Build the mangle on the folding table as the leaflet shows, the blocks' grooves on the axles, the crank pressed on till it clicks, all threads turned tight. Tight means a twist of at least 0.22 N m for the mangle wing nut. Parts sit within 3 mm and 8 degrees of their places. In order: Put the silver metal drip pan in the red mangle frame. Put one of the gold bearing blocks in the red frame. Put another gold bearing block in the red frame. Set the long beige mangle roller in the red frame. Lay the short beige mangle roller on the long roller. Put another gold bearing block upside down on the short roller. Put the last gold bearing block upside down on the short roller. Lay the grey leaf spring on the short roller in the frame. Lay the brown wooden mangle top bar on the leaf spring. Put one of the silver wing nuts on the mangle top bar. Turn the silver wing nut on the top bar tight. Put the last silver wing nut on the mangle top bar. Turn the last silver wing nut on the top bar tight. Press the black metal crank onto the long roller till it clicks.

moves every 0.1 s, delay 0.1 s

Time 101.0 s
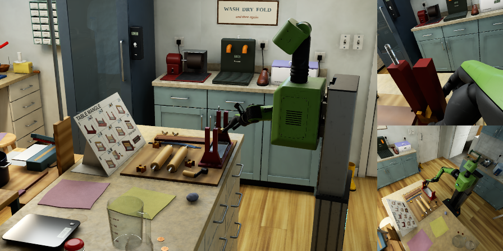C520 R542697785429568519527501596026t514518624i515575626m507544574r490540566e643661762

R506494498
R505495498500500501500
R505496498
R507501498499502500500
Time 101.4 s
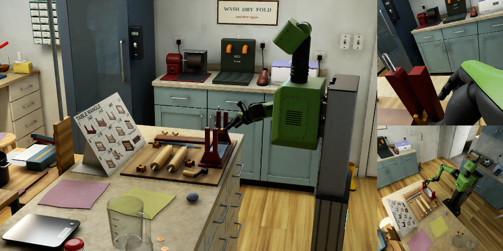C520 R545694784428567519527501596026t514518624i515575626m507544574r490540566e643649767

R512510496496506501500
R515513496494510502500
R515507497494513504500
R512501497495515506500
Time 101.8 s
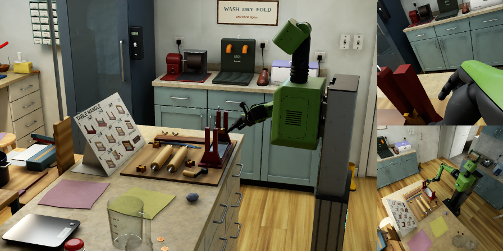C520 R550698783429567523536507593026t514518624i515575626m507544574r490540566e645653765

R509499498495515507500
R508501500495514506500
R507504502496512504500
R505506505497510501500
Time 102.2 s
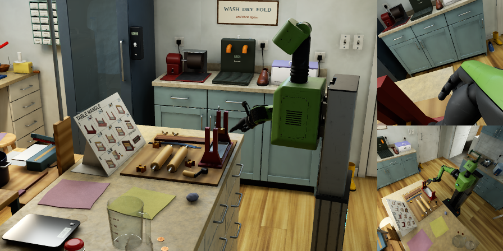C520 R554698783429562533554518582026t514518624i515575626m507544574r490540566e645662760

R505506507499507498500
R504505506500503496500
hold
hold
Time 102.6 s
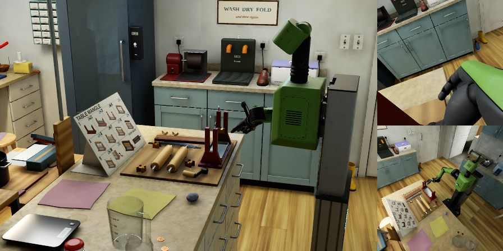C520 R556700785433564538561517578026t514518624i515575626m507544574r490540566e644667757

hold
B500500498
B500500492
B500500482
B500500471
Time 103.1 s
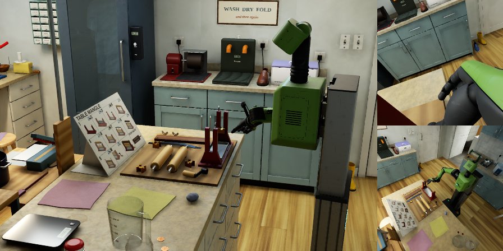C520 R558700786434565539562517577026t514518624i515575626m507544574r490540566e646667757

R501500501500501500500 B500500461
B500500453
R501500500 B500500445
B500500437
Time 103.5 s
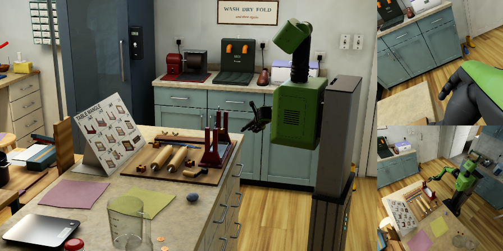C520 R575700791440565547571517568026t514518624i515575626m507544574r490540566e660667750

B500500431
R501500500 B500500426
B500500422
B500500418
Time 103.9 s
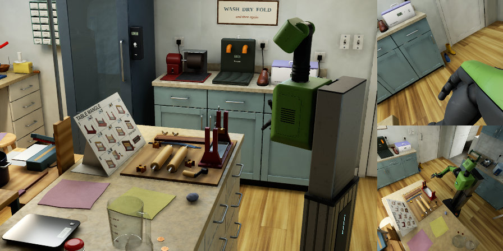C520 R605700795450565558584517552026t514518624i515575626m507544574r490540566e681666737

B500500417
B500500416
B500500417
B500500419
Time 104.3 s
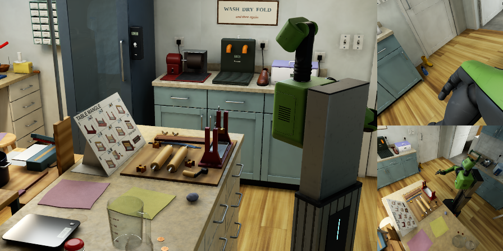C520 R641700791466565568594517530026t514518624i515575626m507544574r490540566e701666717

B500500423
B500500428
B500500433
B500500440
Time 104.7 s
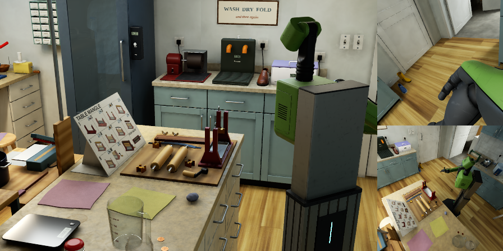C520 R671700780482565574598517509026t514518624i515575626m507544574r490540566e713666695

B500500448
R499499500 B500500456
B500500465
B500500475
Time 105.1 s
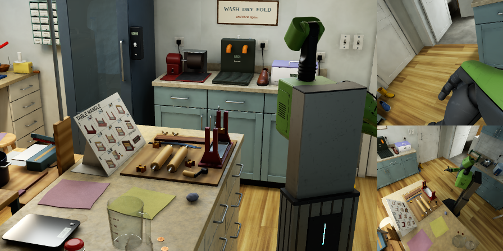C520 R690700769493565576598517494026t514518624i515575626m507544574r490540566e718667680

R499500501 B500500486
B498500495
B491500500
B478500501
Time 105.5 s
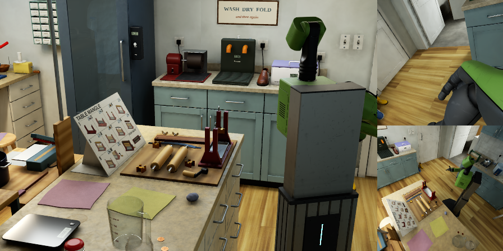C520 R694700766496565576598517491026t514518624i515575626m507544574r490540566e719667676

B464500500
B452500500
B444500500
B439500501
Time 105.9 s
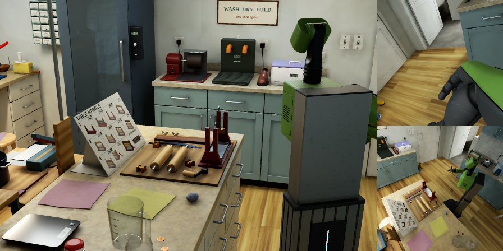C520 R697700750496565576598517491026t514518624i515575626m507544574r490540566e723667658

B437500501
B438500501
B443500500
B451500500
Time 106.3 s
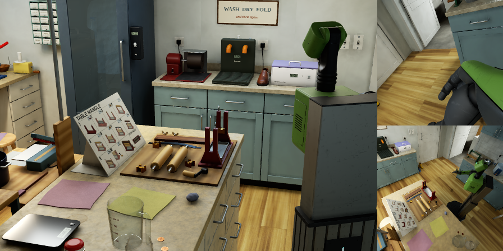C520 R702700724496565576598517491026t514518624i515575626m507544574r490540566e728667633

B463500500
B476500500
hold
B499500504
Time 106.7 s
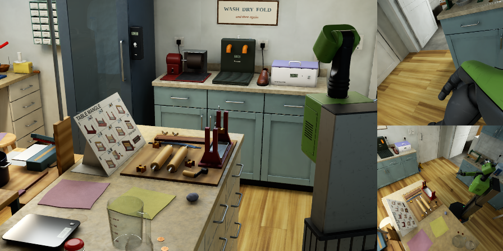C520 R705700710496564576598517491026t514518624i515575626m507544574r490540566e730667622

B501500510
B500500518
B500500525
R499499499 B500500532
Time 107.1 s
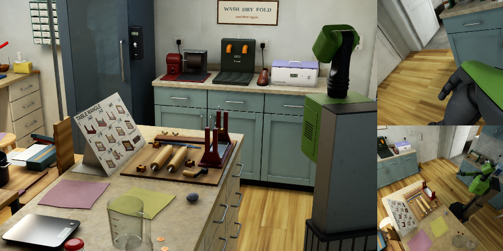C520 R701700714493565576598517494026t514518624i515575626m507544574r490540566e728667627

R498500501500499500500 B500500539
B500500546
B500500552
B500500557
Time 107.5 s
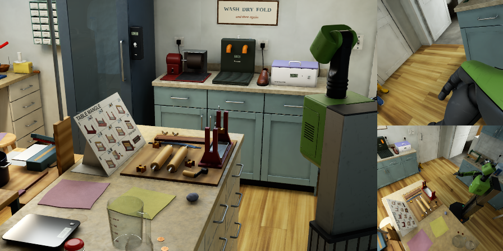C520 R685700723483565574598517507026t514518624i515575626m507544574r490540566e723667641

B500500563
R499500501 B500500568
B500500572
B500500576
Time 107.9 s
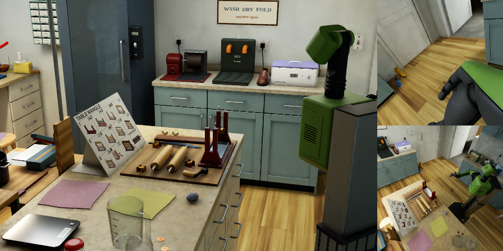C520 R659700733469565570595517526026t514518624i515575626m507544574r490540566e711667661

B500500579
B500500582
B500500584
B500500586
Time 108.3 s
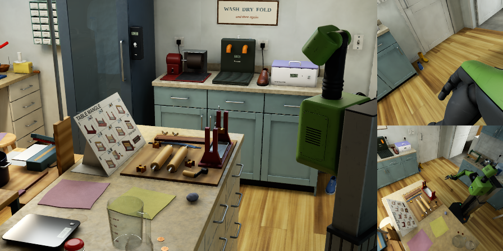C520 R625700739454565561587517547026t514518624i515575626m507544574r490540566e692667680

B500500587
B500500588
B500500587
B500500585
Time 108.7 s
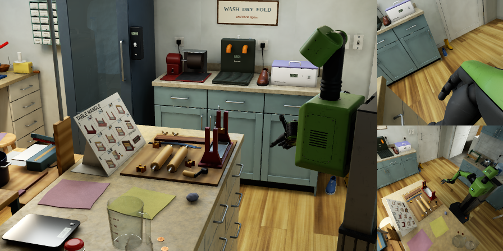C520 R588700736440565547572517567026t514518624i515575626m507544574r490540566e668667696

B500500584
B500500582
B500500579
B500500575
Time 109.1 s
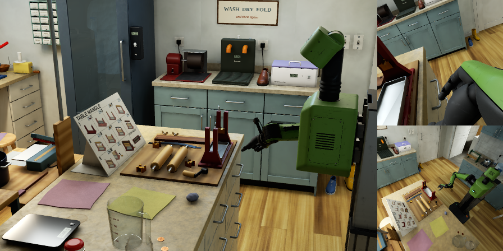C520 R554700724430565531553517583026t514518624i515575626m507544574r490540566e641667705

B500500571
B500500566
B500500561
B500500555
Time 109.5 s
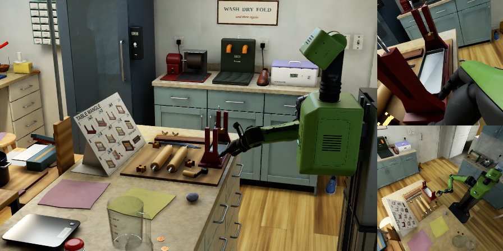C520 R529700708426565516535517592026t514518624i515575626m507544574r490540566e619667707

B500500550
R501500500 B500500543
B500500537
B500500529
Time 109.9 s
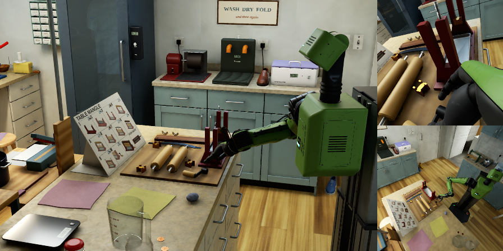C520 R514700694424565506522517596026t514518624i515575626m507544574r490540566e604667706

B500500523
B500500515
R501500501 B500500508
hold
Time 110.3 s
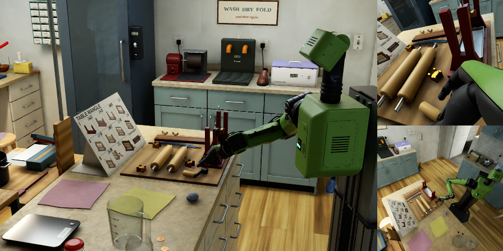C520 R508700688424565501516517597026t514518624i515575626m507544574r490540566e598667706

hold
R500500501
R499501507501503499500
R499502514503506497500
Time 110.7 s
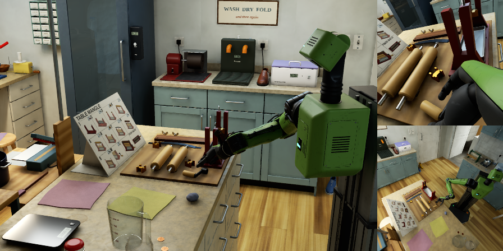C520 R508700688424565502516517597026t514518624i515575626m507544574r490540566e598666706

R498505520505508493500
R498506524507508490500
R498507525507507487500
R497506526507507486500
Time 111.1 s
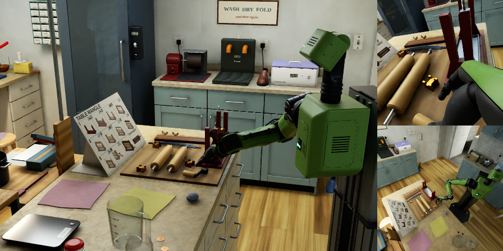C520 R507703698432572515528507596026t514518624i515575626m507544574r490540566e595672703

R493506527504509487500
R489506529502512488500
R486504528499514492500
R485501525497515497500
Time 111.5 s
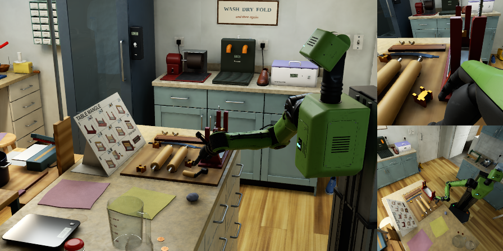C520 R505706710450583527542496591026t514518624i515575626m507544574r490540566e585678697

R489500520497515499500
R494501515497513499500
R498502510498509499500
R500502506499506499500
